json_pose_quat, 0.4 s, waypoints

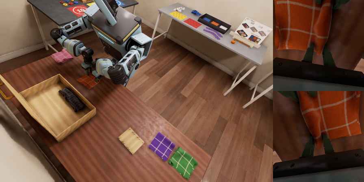R 309 -45 16, 6 8 -99, 100 1 6, 25. L 303 65 14, 7 -9 -99, -100 -1 -7, 25. Base. Camera 878 759 1005, -57 -30 -76, -64 75 19
{"right": {"position": [0.309, -0.045, 0.016], "rotation": [0.007, -0.703, -0.710, -0.051], "gripper": 0.025}, "left": {"position": [0.303, 0.065, 0.014], "rotation": [0.008, 0.709, -0.703, 0.055], "gripper": 0.025}, "base": [0.000, 0.000, 0.000]}

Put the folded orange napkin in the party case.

{"right": {"position": [0.313, -0.044, 0.014], "gripper": 0.021}, "left": {"position": [0.307, 0.065, 0.014], "rotation": [0.008, 0.708, -0.704, 0.055], "gripper": 0.019}}
